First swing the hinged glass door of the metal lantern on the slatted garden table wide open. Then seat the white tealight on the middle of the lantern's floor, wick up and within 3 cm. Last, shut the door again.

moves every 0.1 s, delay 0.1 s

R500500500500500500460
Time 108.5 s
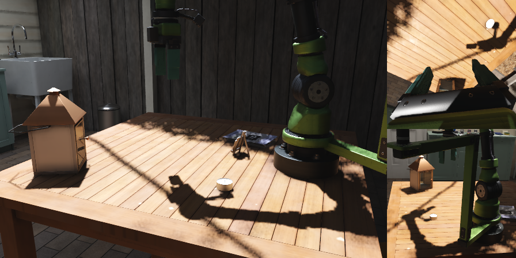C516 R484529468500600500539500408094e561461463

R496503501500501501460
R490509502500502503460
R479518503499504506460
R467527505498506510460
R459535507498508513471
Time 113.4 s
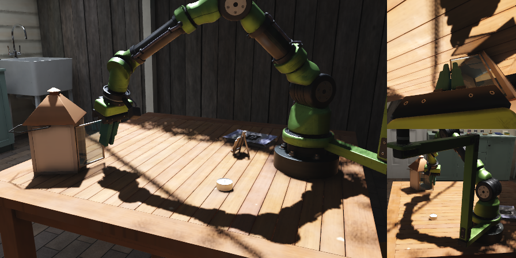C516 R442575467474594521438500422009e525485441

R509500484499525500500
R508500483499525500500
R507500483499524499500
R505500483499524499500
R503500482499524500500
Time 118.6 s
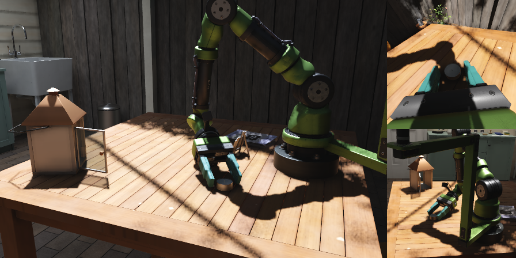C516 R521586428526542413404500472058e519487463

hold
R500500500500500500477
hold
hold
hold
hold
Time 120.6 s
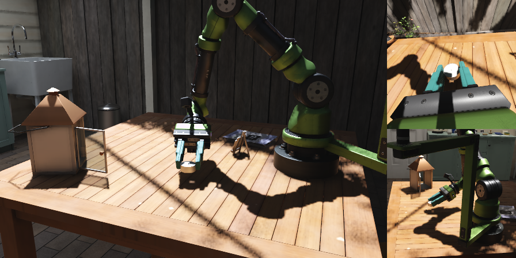C516 R493578438480542412403500523037e524482466

R446497522500529501500
R446499523500529501500
R447500524500529500500
R447500524501529500500
R447501524501529500500
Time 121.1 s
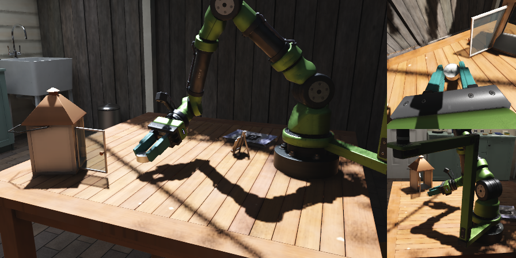C516 R463577451437542435428500569037e522484461

R448502524500529500500
R449502524500529500500
R453503522501527500500
R459503519501525500500
R470503514500518499500
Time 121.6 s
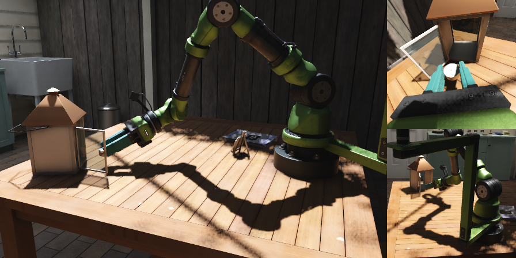C516 R439578462414542470467500594037e519487453

R481502508500511499500
R491502504500506500500
hold
hold
hold
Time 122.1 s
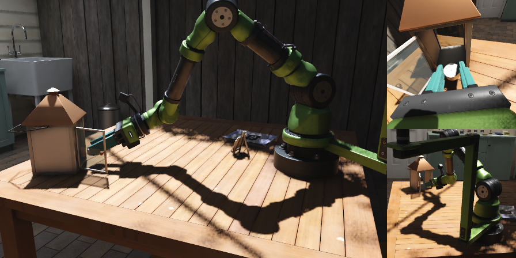C516 R432578466411542483482500598037e518490449

R496502498
R491504497500501500500
R484506496501502500500
R478507495501502500500
R475506495
R474505496500501500500
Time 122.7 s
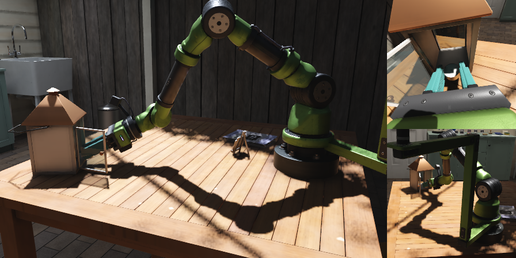C516 R423581464411542486484500599037e515496448

R476505496
R479505496
R485504497
R491504499
R496504500
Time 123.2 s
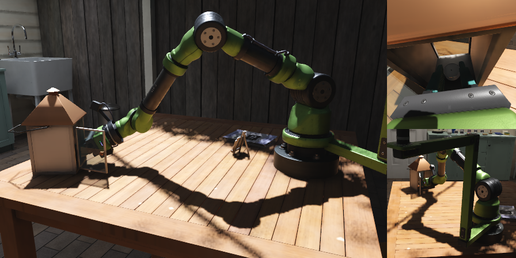C516 R412584462410542486485500599037e511502448

R498503500500500500510
R499501500500500500507
hold
hold
hold
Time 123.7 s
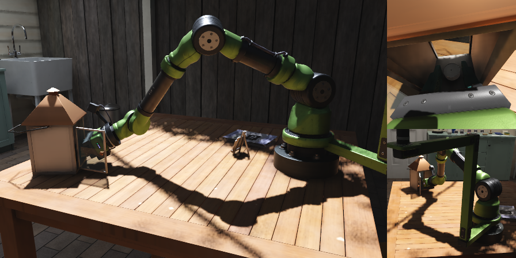C516 R411585462410542486485500599047e510503448

hold
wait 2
R502499500
R506497501
R513494502
R521493503500500500460
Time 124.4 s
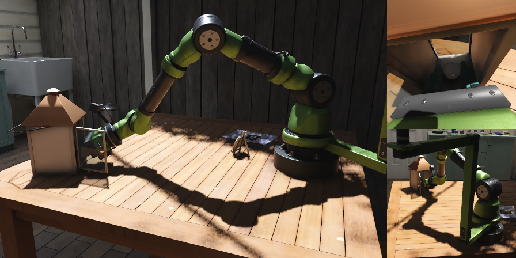C516 R413584462410542486485500599044e512500448

R528491504500500500460
R533488505499499499460
R533481504498497496500
R529475503496494492463
R522468498494491489500
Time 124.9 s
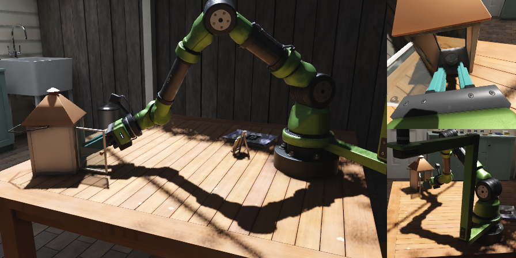C516 R430576464413545483482502598015e521486452

R515463493493489486500
R509462485494489485500e527474517
R505464479496489485500e521483505
R503471470499490483500e514490493
R502478464504491482500e507497482
